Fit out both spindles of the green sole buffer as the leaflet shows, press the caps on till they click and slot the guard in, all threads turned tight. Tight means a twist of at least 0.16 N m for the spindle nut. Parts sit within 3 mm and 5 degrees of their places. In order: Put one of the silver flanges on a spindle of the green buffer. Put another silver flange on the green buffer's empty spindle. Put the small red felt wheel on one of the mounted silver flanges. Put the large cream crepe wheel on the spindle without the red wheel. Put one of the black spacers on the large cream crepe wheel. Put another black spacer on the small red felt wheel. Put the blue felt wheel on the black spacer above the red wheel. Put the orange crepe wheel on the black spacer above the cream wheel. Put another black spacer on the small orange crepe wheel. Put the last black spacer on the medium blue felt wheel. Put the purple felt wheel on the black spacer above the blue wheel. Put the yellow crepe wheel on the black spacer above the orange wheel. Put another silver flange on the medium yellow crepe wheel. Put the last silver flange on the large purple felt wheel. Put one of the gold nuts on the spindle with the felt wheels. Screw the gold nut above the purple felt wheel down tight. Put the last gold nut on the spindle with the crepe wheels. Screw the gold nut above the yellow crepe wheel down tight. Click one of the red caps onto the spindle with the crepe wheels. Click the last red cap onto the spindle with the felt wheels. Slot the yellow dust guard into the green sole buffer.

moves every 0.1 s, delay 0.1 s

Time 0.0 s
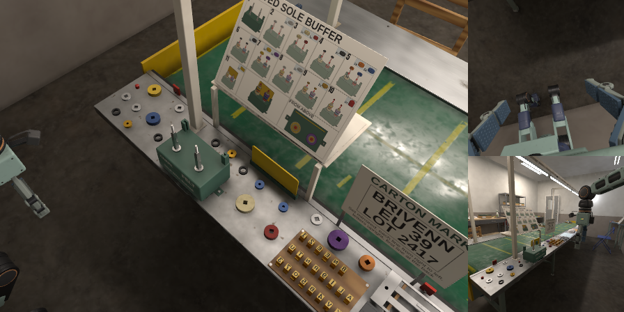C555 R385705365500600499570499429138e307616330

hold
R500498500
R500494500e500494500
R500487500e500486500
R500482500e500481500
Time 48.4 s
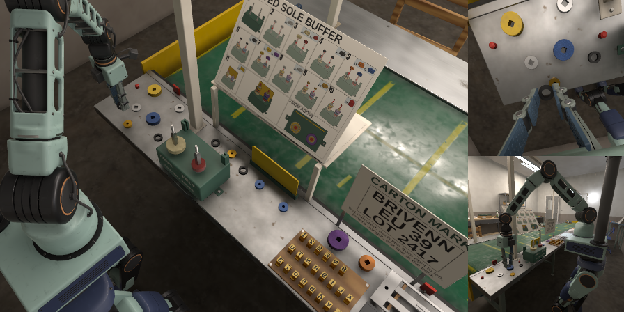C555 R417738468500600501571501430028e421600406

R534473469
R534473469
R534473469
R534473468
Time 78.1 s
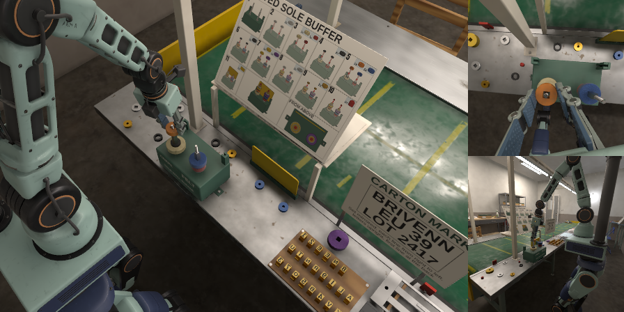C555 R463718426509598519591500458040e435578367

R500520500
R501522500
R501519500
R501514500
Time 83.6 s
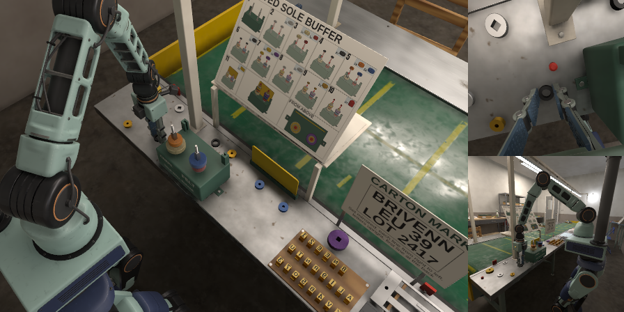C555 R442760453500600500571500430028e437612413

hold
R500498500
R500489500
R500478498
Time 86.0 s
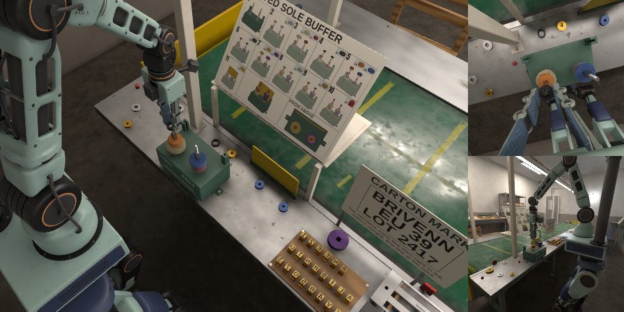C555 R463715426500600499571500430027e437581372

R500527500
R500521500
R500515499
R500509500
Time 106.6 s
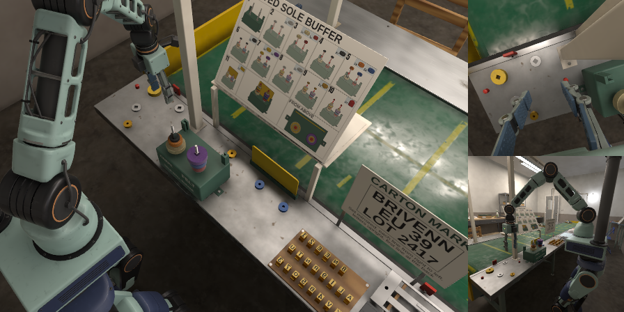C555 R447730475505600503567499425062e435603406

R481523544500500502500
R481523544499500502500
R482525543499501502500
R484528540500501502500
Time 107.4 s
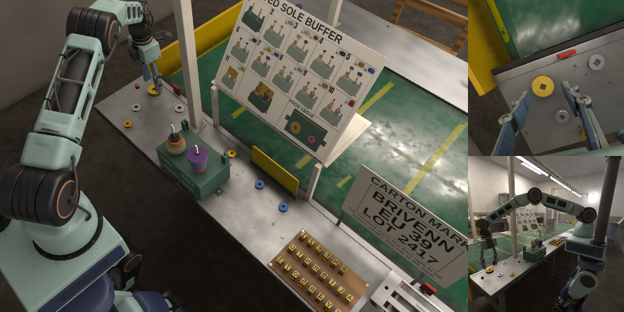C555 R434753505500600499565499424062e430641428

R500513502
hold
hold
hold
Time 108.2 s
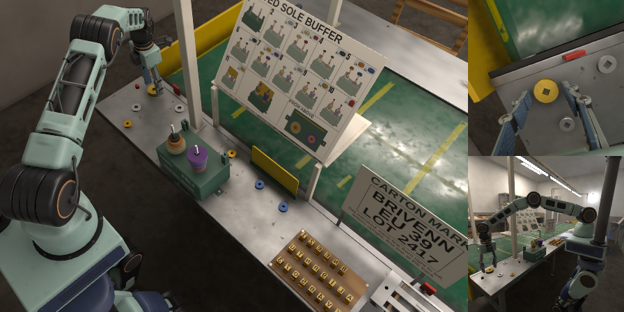C555 R434757505501600500565500424062e430644429

R501508500
R500504500
R500502500
R500501500500501501476
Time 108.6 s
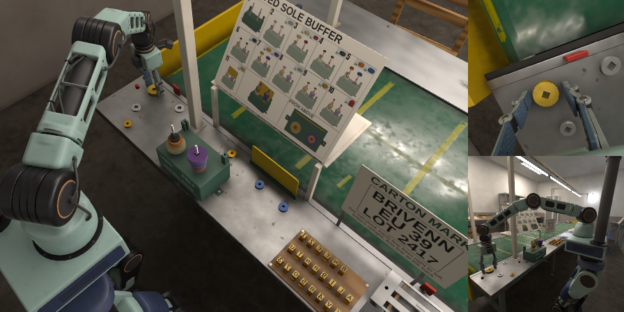C555 R434760505501600500565500424062e430645429

hold
R500499500500500500500
hold
R500500500
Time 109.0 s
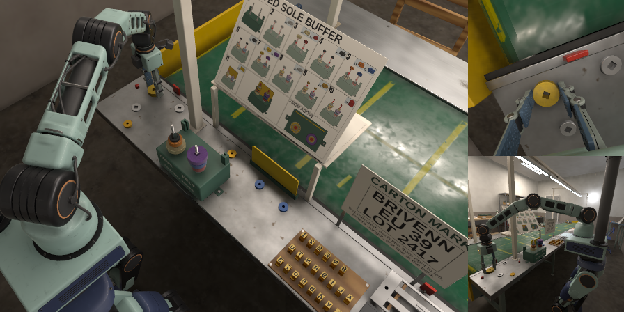C555 R434760505500600500565500424049e430646429

hold
R500499500
R500491499
R500482498500499500500
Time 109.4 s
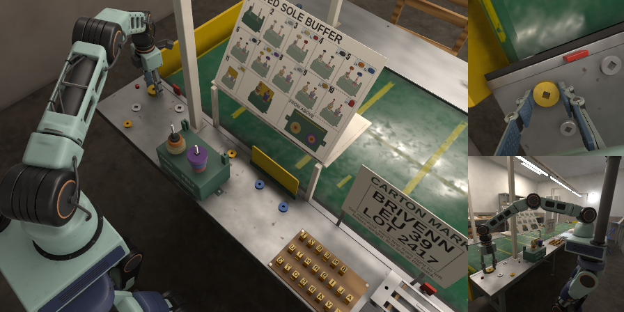C555 R434758505500600500565500424048e430644429

R504471489500496500500
R508464477500492500500
R512463466499490500500
R513467460499490500500
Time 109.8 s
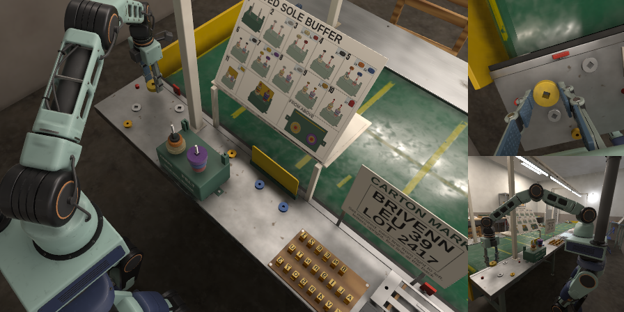C555 R437744496500600501573500431048e433626422

R514471457499490500500
R515472455498490500500e516459468
R516471454498489501500e516462466
R516472455499489501500e512464465
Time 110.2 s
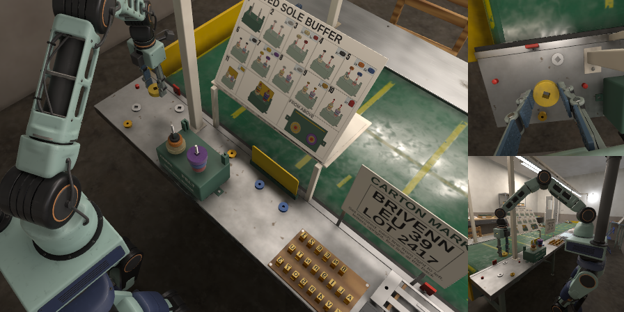C555 R443732477500600501582500443048e439606408

R515472455499489500500e509466463
R515472456498490500500e506470462
R516472455498490500500
R516473456499490501500
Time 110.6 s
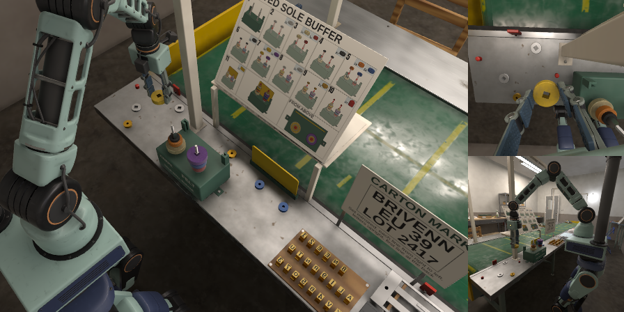C555 R450719458500600501590500457048e442592391

R517474454499489500500
R518477453499489500500
R518482454499490500500
R518487457498491500500
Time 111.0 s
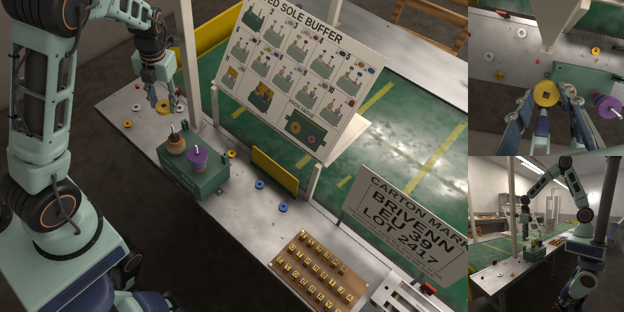C555 R458709437501600501596500472048e440582372

R514492466498493501500
R510496476499495501500
R506499487
hold
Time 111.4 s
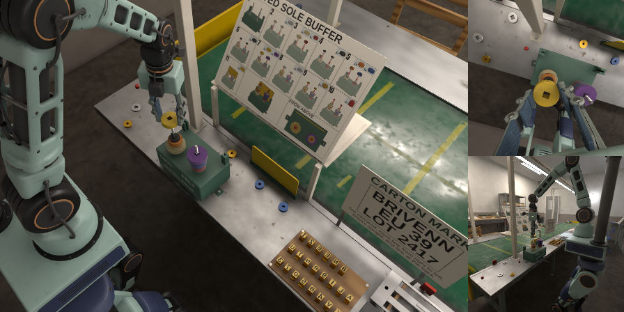C555 R462707426500600500598501480048e438579365

hold
hold
R500506501
R501513502
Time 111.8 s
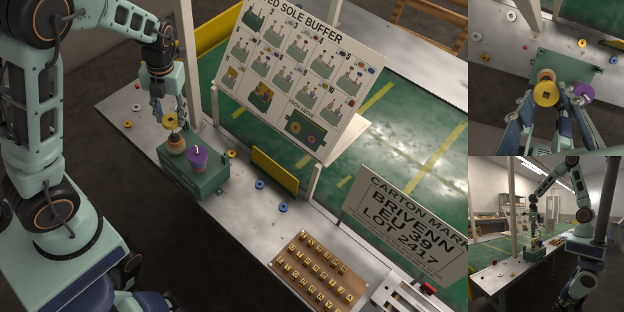C555 R463708426500600500598500479048e438579366

R501517501
R500517500
R500518500
R500518500
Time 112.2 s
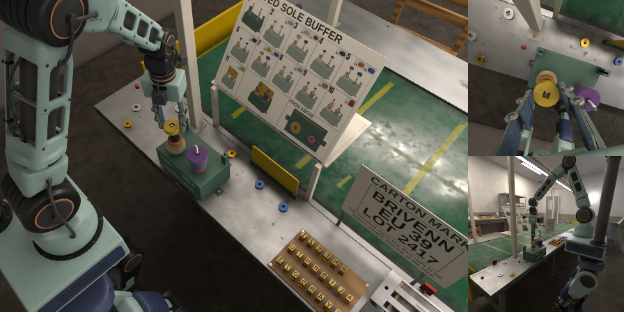C555 R463716426499600500598500480048e442582370

R500516500
R500515500
R500512500500501499500
R500509500
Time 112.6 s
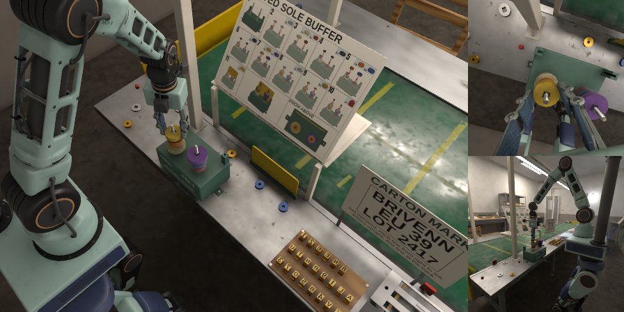C555 R463722427500600500598500479048e445584374

hold
hold
hold
R500501500500500500514
hold
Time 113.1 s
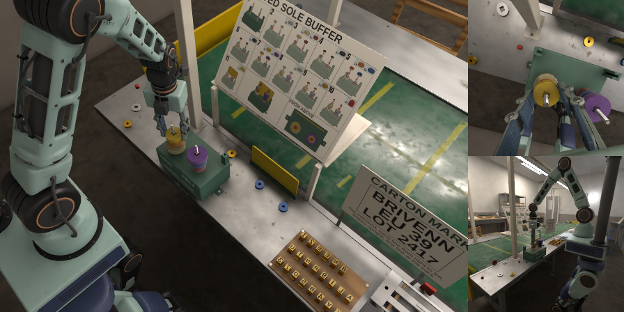C555 R463723427500600500598500479048e445584375

hold
hold
hold
hold
R500495500
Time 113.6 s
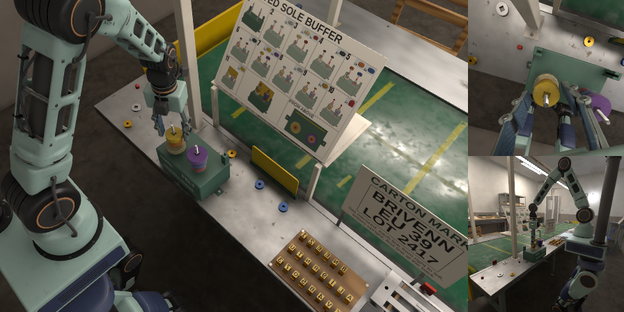C555 R463723427500600500598500479062e445584375

R500486500
R500476501
R499469502500499500500
R496470509500499501487
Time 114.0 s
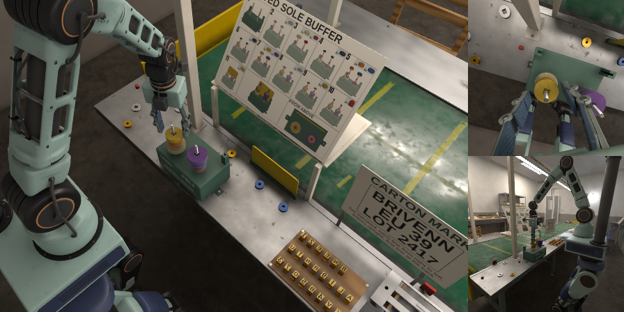C555 R463716427500600500598500479062e441581369

R491477522
R487488535
R482500543500499500500
R481513544
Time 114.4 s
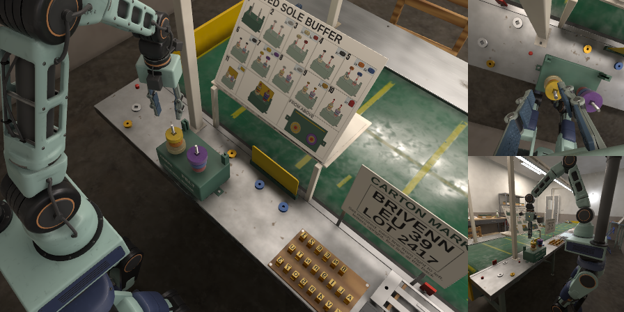C555 R458708438500600500598500480049e440583374

R481524542500499500500
R484532539
R490535537501499500500
R496537536
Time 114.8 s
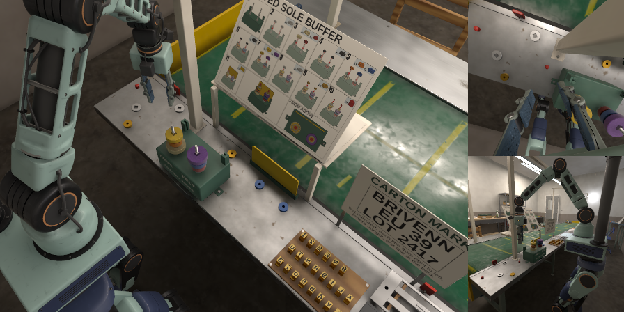C555 R451719456500600499598500481049e444593392

R502538536501499500500
R508538535
R513537534
R515538533501499499500
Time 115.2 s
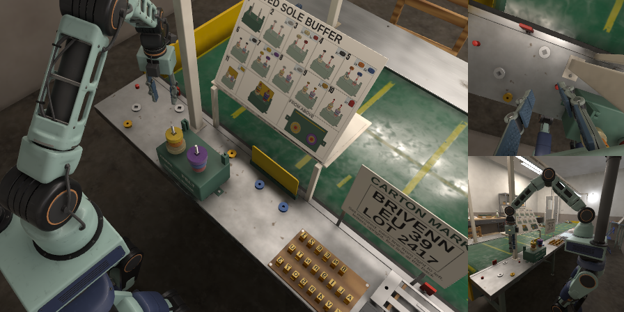C555 R452735471499600499598500482049e448610407

R514538531
R511536525
R508533516502499500500
R505527508
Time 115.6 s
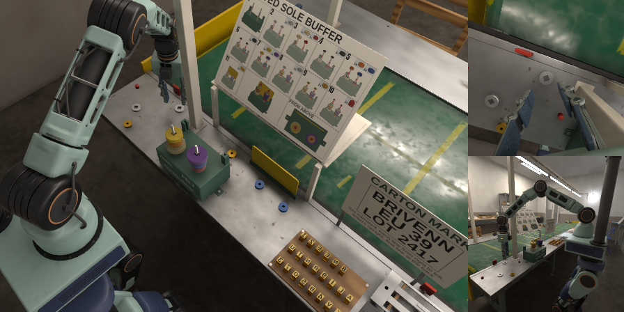C555 R457751483500600499599500483049e450627417

R503519503
R501511500
R501505500
hold
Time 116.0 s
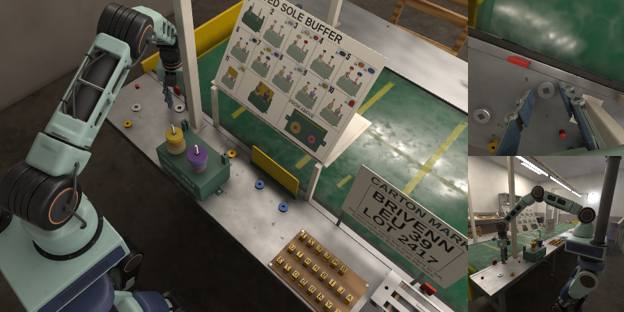C555 R458758485500600500599500484049e450631419

hold
hold
R500502500
R500505500
R500505500
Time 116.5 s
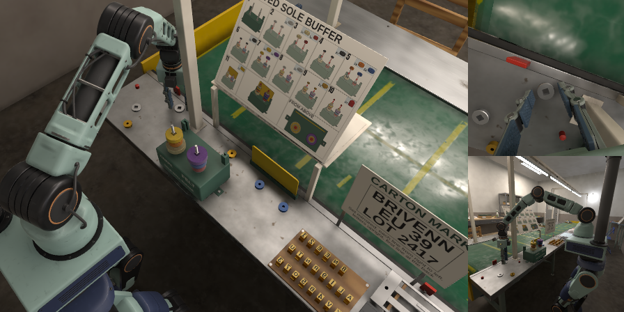C555 R458759485500600500599500484049e451631419

R500503500
hold
hold
R500502500500500500475
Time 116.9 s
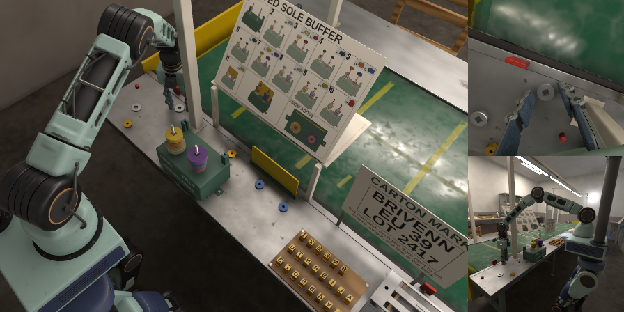C555 R458759485500600500599500484049e450631419

hold
hold
hold
hold
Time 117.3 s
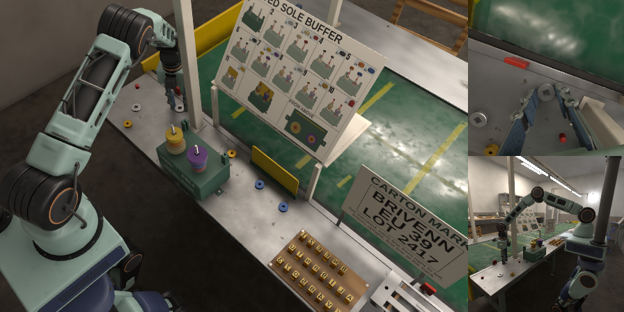C555 R458760485500600500599500484035e450631419

hold
R499496500
R499487500500501500500
R497475495500504500500e501480491
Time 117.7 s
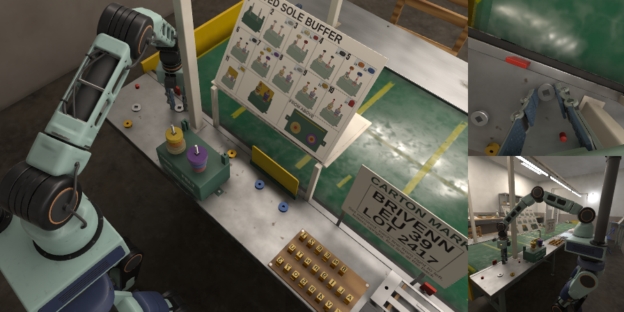C555 R458757485500600500599500483034e450630418

R493465485499508500500
R489461477499510500500
R484462471500511501500
R483463466499512501500
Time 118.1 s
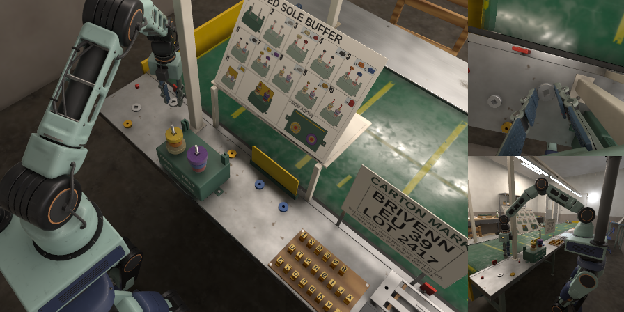C555 R453742476500600501595500470034e447613410

R486465464499513500500
R491465462499513500500
R498465461499512501500
R505465461498512501500
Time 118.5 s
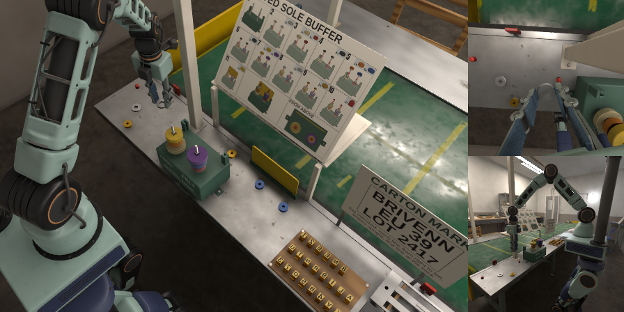C555 R449726459501600502588500453034e441595396

R512466462498512501500
R517469462499513501500
R520470461499513500500
R521475460499512500500
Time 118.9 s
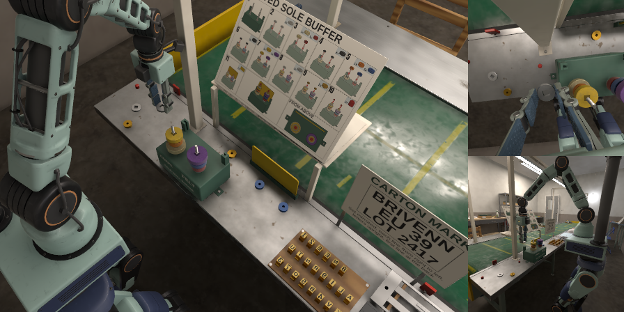C555 R456712442500600501577500437034e438584379

R519483461499511500500
R516490465499509500500
R510497475499505500500
R506501486499503500500
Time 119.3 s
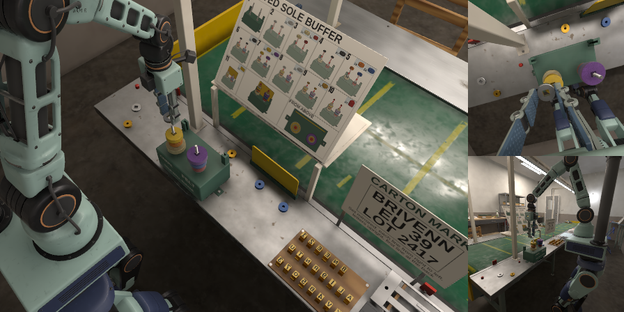C555 R462707428500600500569500427034e435579368

R503501495
hold
hold
R500500500
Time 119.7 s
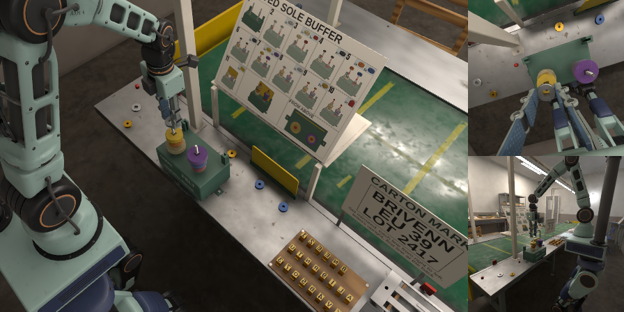C555 R463707427500600500568500426034e435579367

R500504499
R501510499
R501515499
R500516500
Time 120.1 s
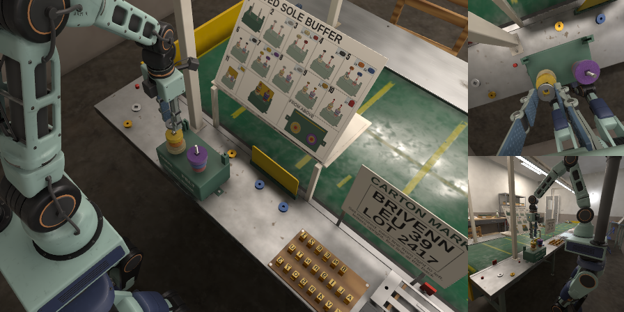C555 R463711426500600500568500427034e437580369

R500516500
R500516500
R500514500
R500510500
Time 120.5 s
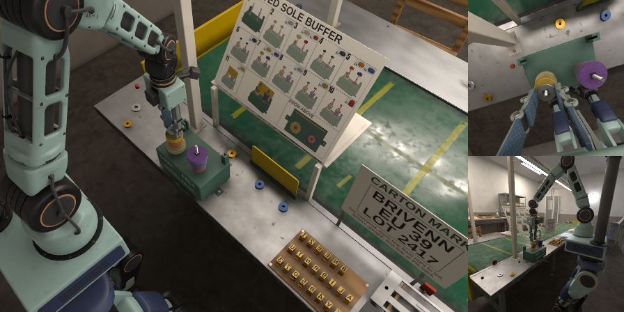C555 R463718426500600500568500427034e439582373

R500505500
R500502499
hold
hold
R500500500
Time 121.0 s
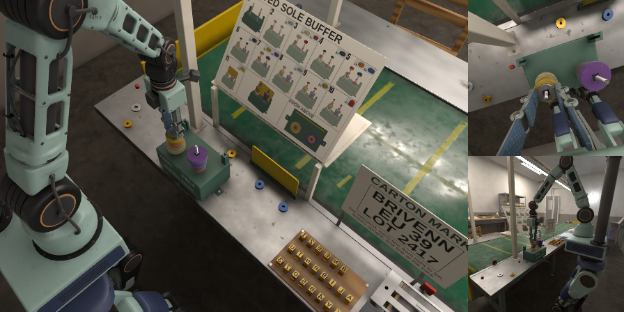C555 R463719426500600500568500427034e440582374

hold
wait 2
R500500500500500500515
hold
hold
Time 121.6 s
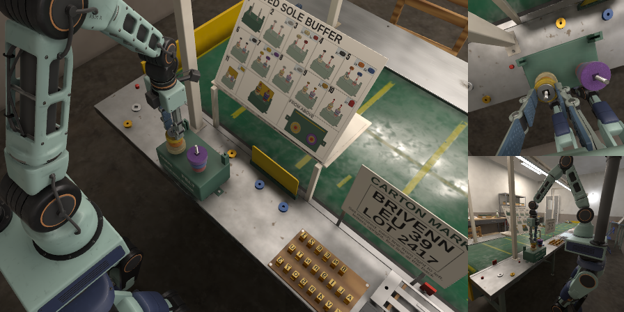C555 R463719426500600500568500427048e440582374

hold
R500497500
R500488500
R498480502
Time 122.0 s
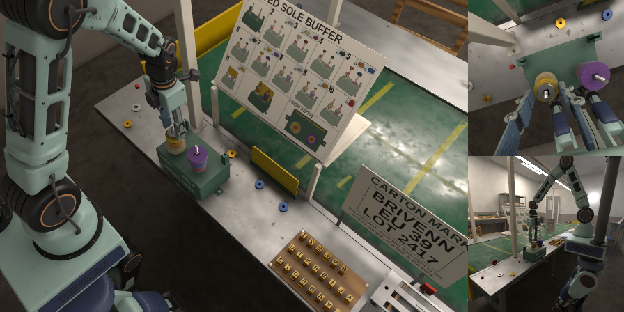C555 R463717426500600500568500427050e439581373

R494476507
R488479517
R480486529500501500500
R473497537
